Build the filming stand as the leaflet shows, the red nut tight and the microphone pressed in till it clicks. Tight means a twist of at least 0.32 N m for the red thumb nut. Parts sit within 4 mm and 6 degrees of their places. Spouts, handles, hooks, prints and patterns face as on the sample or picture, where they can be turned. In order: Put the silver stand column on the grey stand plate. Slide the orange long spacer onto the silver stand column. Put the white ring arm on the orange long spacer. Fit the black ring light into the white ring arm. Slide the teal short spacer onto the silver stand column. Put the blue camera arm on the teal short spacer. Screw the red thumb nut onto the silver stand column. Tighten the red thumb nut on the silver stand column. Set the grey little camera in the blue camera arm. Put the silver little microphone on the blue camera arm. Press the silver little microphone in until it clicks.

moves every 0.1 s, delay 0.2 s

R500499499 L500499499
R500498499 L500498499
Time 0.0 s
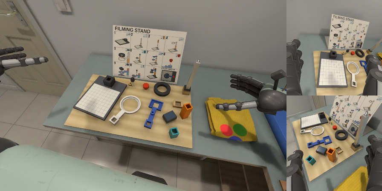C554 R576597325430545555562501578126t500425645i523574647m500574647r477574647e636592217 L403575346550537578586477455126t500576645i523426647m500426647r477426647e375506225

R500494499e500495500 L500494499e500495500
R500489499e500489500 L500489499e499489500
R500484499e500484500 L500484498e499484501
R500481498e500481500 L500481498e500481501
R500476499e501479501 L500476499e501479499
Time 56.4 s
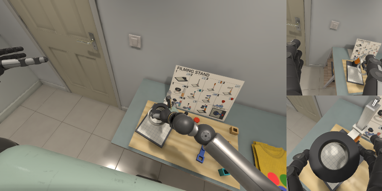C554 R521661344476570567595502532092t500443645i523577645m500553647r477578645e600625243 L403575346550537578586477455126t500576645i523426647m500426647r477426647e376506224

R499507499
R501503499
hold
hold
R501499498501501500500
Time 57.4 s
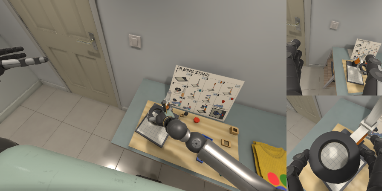C554 R519665343477567571595499532092t500443645i523577645m500553647r477578645e602625243 L403575346550537578586477455126t500576645i523426647m500426647r477426647e375506224

R501508498501500499500
R500507498
R499505498501500499500
R499504496502500499500
hold
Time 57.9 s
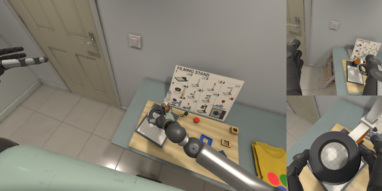C554 R519670343478566572595496532092t500443645i523577645m500553647r477578645e601625242 L403575346550537578586477455126t500576645i523426647m500426647r477426647e375506224

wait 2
Rt500515502m500479500
Rt500512502i500500501m500484501r500499500
Rt500501503i500499501m500498503r500498501
Rt500488502i500497502m500507503r500497501
R501500499t500484500m500519499
Rt500487499i500497501m500518498
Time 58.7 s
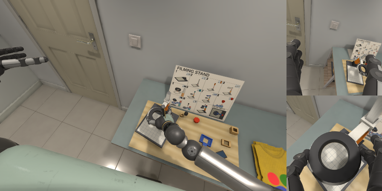C554 R519670343479565573595495532095t500442647i523577645m500555648r477577646e601625242 L403575346550537578586477455126t500576645i523426647m500426647r477426647e375506224

hold
Rt500495498
hold
R500498498t500497499
R501494497e503498502
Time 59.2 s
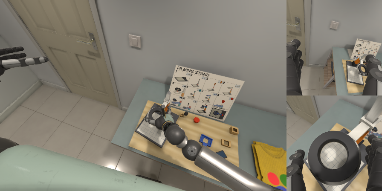C554 R519670343479565573595496532126t500427646i523574647m500573647r477574646e601625242 L403575346550537578586477455126t500576645i523426647m500426647r477426647e375506224

R502489496e505496501
R506484492e508496497
R510481486t500502500i500498500m500499500r500498500e513494492
R519486479500501500500t500505500i500495500m500496500r500494500e520491484
R528494474t500508500i500492500m500492500r500491500e526487476
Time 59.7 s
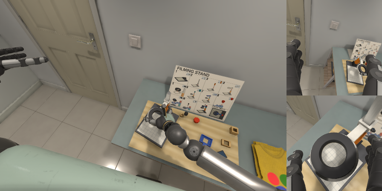C554 R521665340479565573595496532126t500424645i523573647m500573647r477574646e606623241 L403575346550537578586477455126t500576645i523426647m500426647r477426647e376506224

R536500469501502501500t500510500i500490500m500490500r500490500e530483470
R540502465502503501500t500510500i500490500m500490500r500490500e531478465
R541503464502504501500t500508499i500490499m500490499r500490500e529475465
R541504465501504501500t500507499i500489499m500490499r500489500
R541506465501504501500t500506500i500489500m500490500r500488500
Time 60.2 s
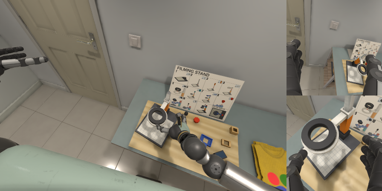C554 R538664325481564575596496528106t500437646i523560647m500560647r477561647e621612224 L403575346551537578586477455126t500576645i523426647m500426647r477426647e375506224

R541507465501504501500t500507500i500489500m500490500r500488500
R541509465501503501500t500508500i500489500m500489500r500488500
R540509466502503501500t500509500i500488500m500489500r500489500
R539511466502504501500t500509500i500490500m500489500r500495500
R539513466501504501500t500510500i500495500m500495500r500495500
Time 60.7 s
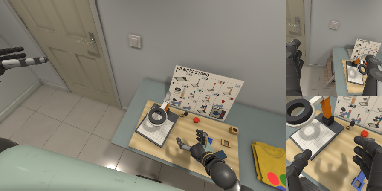C554 R561668306485562577598498521081t500446645i523544646m500545647r477543647e633594208 L403575346551537578586477455126t500576645i523426647m500426647r477426647e375506225

R539515466501504501500t500510500i500496500m500495500r500495500
R540517466501504500500t500510500i500498500
R538518467501504500500t500499500m500498500r500499500
R537519468502504501500t500503500i500496500m500496500r500496500
R538520468502504501500i500499500m500499500r500499500
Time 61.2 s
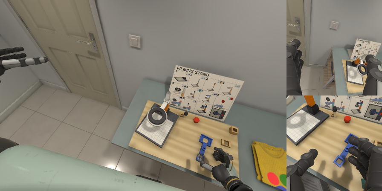C553 R583676288490560579599500513060t500459645i523536647m500536647r477536647e638581201 L403575346550537578586477455126t500576645i523426647m500426647r477426647e375506225

R537521468501503501500t500505500
R535520470501503500500t500505500i500501500
R532518473t500505499i500498500m500498500r500498500e499502499
R524518483500502500500t500502500i500501500m500501500r500501500
R516517494
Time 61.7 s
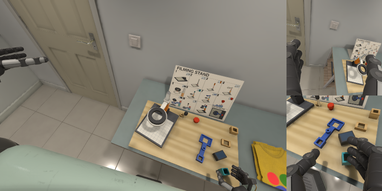C553 R603688271493558581600501507055t500462645i523534647m500535647r477534647e638579198 L403575346550537578586477455126t500576645i523426647m500426647r477426647e375506225

R508515501m500501500r500501500
R502511505
hold
R499501501
hold
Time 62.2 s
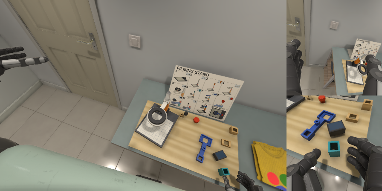C553 R609695270494558581600501506054t500463645i523535647m500535647r477535647e636583198 L403575346550537578586477455126t500576645i523426647m500426647r477426647e375506225

hold
R500503502
R500508504t500502500i500498500m500498500r500498500
R500515508500501500500i500499500m500499500r500499500
R500519511t500505499i500498500m500497500r500497500
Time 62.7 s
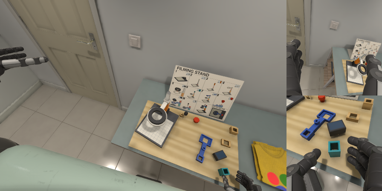C553 R608697271494558581600501506054t500463645i523535647m500535647r477535647e636585199 L403575346550537578586477455126t500576645i523426647m500426647r477426647e375506225

R500519511t500502500m500498500r500499500
R500517509t500504500i500495500m500495500r500495500
R499513507t500505500i500495500m500495500r500495500
R499509505t500504500i500495500
Rt500505499i500498500
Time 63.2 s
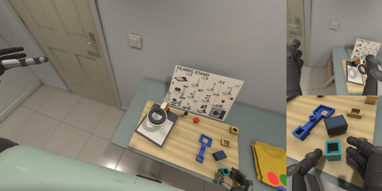C553 R608706276495558581600501505046t500467645i523532647m500531647r477531647e631594200 L403575346550537578586477455126t500576645i523426647m500426647r477426647e375506225

R500501500t500501500i500499500
Rt500504499i500498499m500497499r500498499
R500500500500500501500t500508498i500495499m500495499r500495499
Rt500503500i500497500m500497500r500497500
Rt500504501i500495501m500496501r500495501
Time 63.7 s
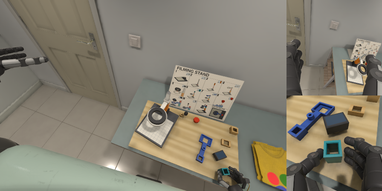C553 R608708277495558581600502505035t500473644i523527646m500526646r477527646e631595200 L403575346550537578586477455126t500576645i523426647m500426647r477426647e375506225

Rt500503501m500496501
Ri500496500m500495500r500495500
Rt500499500i500494500m500499500r500499500
Rt500504499i500498499m500497499r500497499
Rt500510496i500496498m500494498r500495498
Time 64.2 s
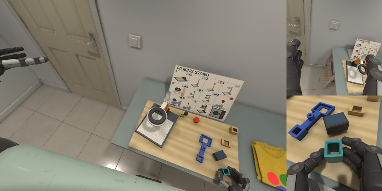C553 R608708277495558581600502505029t500475645i523522647m500522647r477523647e631595200 L403575346550537578586477455126t500576645i523426647m500426647r477426647e375506225

Rt500517494i500494497m500492497r500492497
Rt500518494i500492498m500491498r500492498
hold
Rm500491498r500492498
Rt500515495r500491497
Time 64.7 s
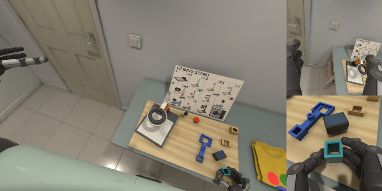C553 R608708277495558581600502505027t500477644i523522646m500522647r477522647e631595200 L403575346550537578586477455126t500576645i523426647m500426647r477426647e375506225

Rm500490497
R500499500
R500494500
R499488500
R497481504
R493476510500499500500
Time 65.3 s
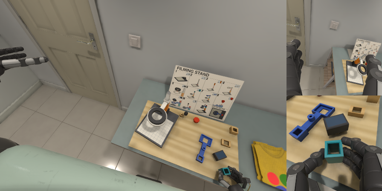C553 R608706277495558581600502505027t500477644i523522647m500522647r477522647e632593200 L403575346550537578586477455126t500576645i523426647m500426647r477426647e375506225

R485475519500497500500
R477475528500494500500
R474474534501491499500
R472473537501489499500
R472474537500488500500
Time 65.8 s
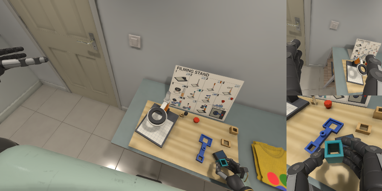C553 R598692289488558581599501514027t500477644i523522647m500522647r477522647e636586203 L403575346550537578586477455126t500576645i523426647m500426647r477426647e375506225

R472473537500487500500
R473473536500487500500e506494517
R472472537500487500500
R472473536500488500500
R472472536500488500500
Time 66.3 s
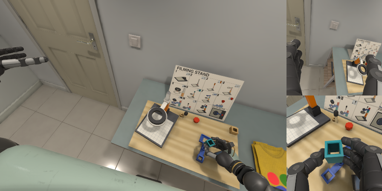C554 R582677310470558576593500537027t500477644i523522647m500522647r477522647e639583211 L403575346550537578586477455126t500576645i523426647m500426647r477426647e375506225

R471472537500488500500
R472472537500488499500
R472472537501487499500
R472472537501487500500
R473473536500488500500
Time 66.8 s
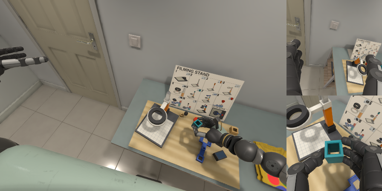C554 R566662330454558567582498558027t500477644i523522647m500522647r477522647e638587224 L403575346550537578586477455126t500576645i523426647m500426647r477426647e375506224

R471471537500488500500e492506543
R471471537500488500500
R472472537500488500500
R472472537501488500500
R472471537501488500500
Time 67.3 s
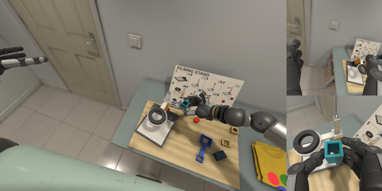C554 R550647350440558555566498575027t500477644i523522647m500522647r477522647e633591246 L403575346550537578586477455126t500576645i523426647m500426647r477426647e375506224

R474474533500491500500
R478479527500495500500
R484489520
R490498512
R495505506
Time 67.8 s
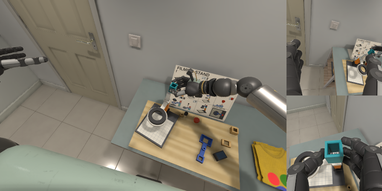C554 R537636366433558547555497583027t500477644i523522647m500522647r477522647e623590266 L403575346550537578586477455126t500576645i523426647m500426647r477426647e376506223

R499509501e497500504
Re499499502
R501501499
hold
R501500498500499500500
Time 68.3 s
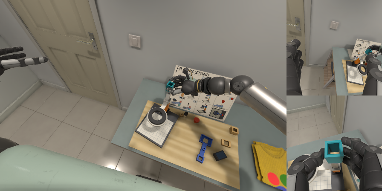C554 R536639369433558547555497583027t500477644i523522647m500522647r477522647e621591269 L403575346550537578586477455126t500576645i523426647m500426647r477426647e375506224

R501499498
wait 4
R501499498
hold
hold
hold
R501503497500499499500
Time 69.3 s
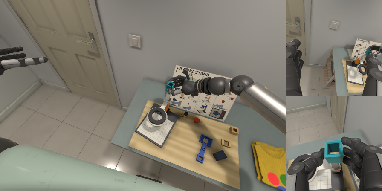C554 R536639368433558546555497584027t500477644i523522647m500522647r477522647e622590269 L403575346550537578586477455126t500576645i523426647m500426647r477426647e375506224

R501507496
R501510497
R501511498
R501510499
R501510499
R501514499
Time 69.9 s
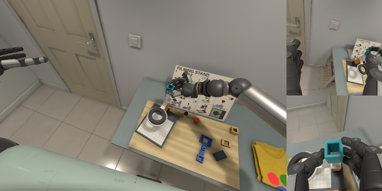C554 R536644368433558546554497584027t500477644i523522647m500522647r477522647e621592268 L403575346550537578586477455126t500576645i523426647m500426647r477426647e375506224

R501519499
R501523499
R501525499
R502521499
R501514499
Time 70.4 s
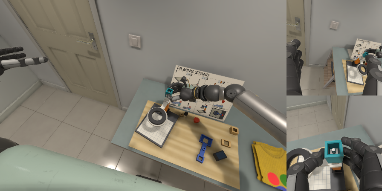C554 R536654368433558545554497584027t500477644i523522647m500522647r477522647e617597268 L403575346550537578586477455126t500576645i523426647m500426647r477426647e375506224

R501509499
R501506499
R501503499
hold
R501501498500500499500
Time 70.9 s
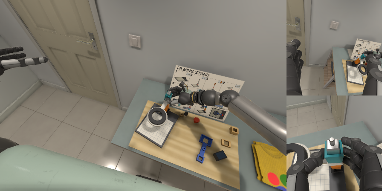C554 R536661368433558546554496584027t500477644i523522647m500522647r477522647e616599268 L403575346550537578586477455126t500576645i523426647m500426647r477426647e375506224

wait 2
Rt500512497i500493498m500493498r500494499
Rt500504499i500498499m500497499r500498499
Rt500499500i500501500m500501500r500501500
hold
Rt500499500i500501500m500501500r500501500
Ri500501500m500501500r500501500
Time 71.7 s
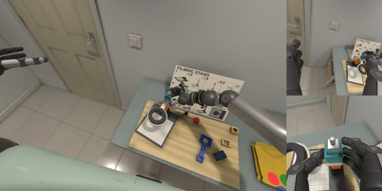C554 R536661368433558546554496584029t500476645i523523647m500523647r477523647e616599268 L403575346550537578586477455126t500576645i523426647m500426647r477426647e375506224

Rt500497500i500503500m500503500r500503500
Rt500493500i500507500m500507500r500506500
Rt500492500
Rt500495500
Rt500498500
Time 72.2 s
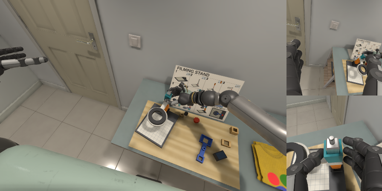C554 R536661368433559546554496584041t500470645i523528647m500529647r477528647e616599268 L403575346550537578586477455126t500576645i523426647m500426647r477426647e375506224

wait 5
R501498498t500499500i500501500m500501500r500502500
R504496497t500497500i500503500m500503500r500503500
R508492494
R513487489r500502500e514490492
R519484485500499500500
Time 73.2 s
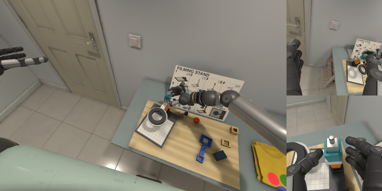C554 R538660367433559546554496584048t500467645i523532647m500532647r477532647e618598267 L403575346550537578586477455126t500576645i523426647m500426647r477426647e375506224

R523488479499495498500
R524496473497489495500
R523503470495483492500
R521508470494478489500
R521512469495476487500
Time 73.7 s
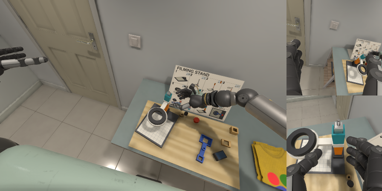C554 R549656355432565533540496591050t500466645i523533647m500533647r477533647e626590263 L403575346550537578586477455126t500576645i523426647m500426647r477426647e375506224

R521513469496475486500
R520514469497475486500
R519515469498475485500
R519517469500475485500
R519518469501475485500e496488511
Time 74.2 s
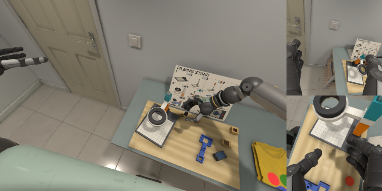C554 R561664338444583500495497600050t500466645i523533647m500533647r477533647e625580271 L403575346550537578586477455126t500576645i523426647m500426647r477426647e375506224

R518520470503476486500e498490508
R517521471504476486500
R517521470505476486500
R517522471507476487500
R518524471508476488500
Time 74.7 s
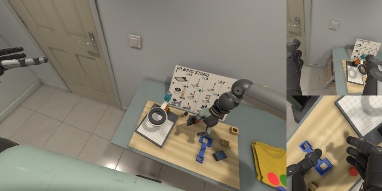C554 R572676322472595486450498587050t500466645i523533647m500533647r477533647e625576273 L403576346550537578586477455126t500576645i523426647m500426647r477426647e375506224

R518525471509476489500
R517526471510477490500
R517526471509479491500
R515526476507485494500
R511524483504492497500
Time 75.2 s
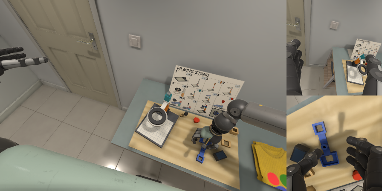C554 R582691307496600496417499556050t500466645i523533647m500533647r477533647e630579265 L403575346550537578586477455126t500576645i523426647m500426647r477426647e375506224

R506519490
R503513496501499499500e498504501
R500507499
hold
hold
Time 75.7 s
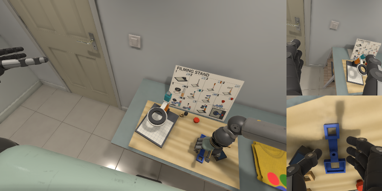C554 R585700303500600500413500549050t500466645i523533647m500533647r477533647e630582263 L403575346550537578586477455126t500576645i523426647m500426647r477426647e375506224

R501499498
hold
R501503499
R501507499500501500500t500502500i500498500m500498500r500498500
R502513499t500505500i500495500m500494500r500495500
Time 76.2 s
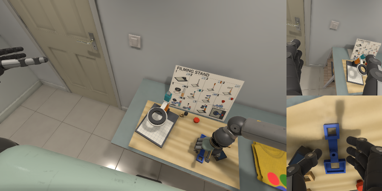C554 R585700303500600500413500550050t500466645i523533647m500533647r477533647e630582263 L403575346550537578586477455126t500576645i523426647m500426647r477426647e375506224

R503518499r500495500
R502519499t500505500i500495500r500495500
R501516499t500505499m500497499r500497499
R500512499t500501500i500499500r500499500
R500508499t500504500i500497500m500496500r500497500
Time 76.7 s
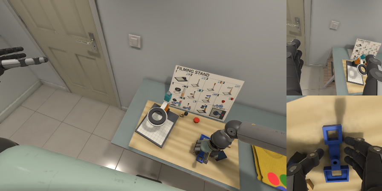C554 R586709302500600500414500550039t500471645i523527647m500527647r477527647e627587263 L403575346550537578586477455126t500576645i523426647m500426647r477426647e375506224

R500504499t500507498i500496499m500496499r500497499
Rt500501500i500499500m500499500r500499500
Rt500502500i500499500m500499500r500499500
Rt500507498i500496499m500496499r500496499
Rt500500501i500499500m500499500r500499500
Rt500502501i500496501m500497501r500497501
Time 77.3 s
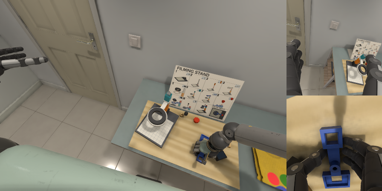C554 R586712302500600500414500550031t500475644i523525646m500524646r477525646e626588263 L403575346550537578586477455126t500576645i523426647m500426647r477426647e375506224

Rt500497501i500501501m500495501r500495501
Ri500501500r500491500
R501500499m500494500r500495500
Rm500494500r500495500
Rt500507498i500496499m500497499r500498499
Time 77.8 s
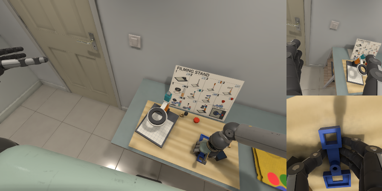C554 R586712302500600500414500550025t500475645i523523647m500518647r477517647e626588263 L403575346550537578586477455126t500576645i523426647m500426647r477426647e375506224

Rt500515495i500491498m500494497r500494497
Rt500522492i500488497m500491496r500491496
Rm500490496r500490496
Ri500490497m500489496
Ri500489497r500489496
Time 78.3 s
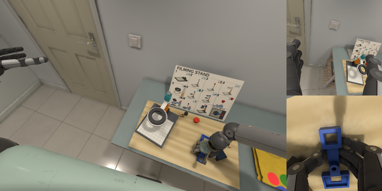C554 R586712302500600500414500550018t500479644i523521646m500515646r477515646e626588263 L403575346550537578586477455126t500576645i523426647m500426647r477426647e375506224

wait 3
R500494499
R500488500
R498480502500499500500
R495472504500496501500e505484505
R491468508500488501500
R487468513500480500500
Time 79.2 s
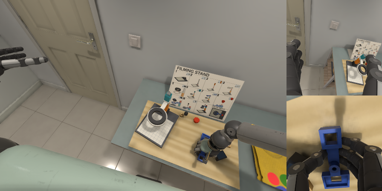C554 R585705303499600500413499549018t500479644i523521646m500515646r477515646e628584264 L403575346550537578586477455126t500576645i523426647m500426647r477426647e375506224

R486471514500475500500
R488474512500473500500
R488475512500473500500
R489475512500473500500
R489475511500473500500
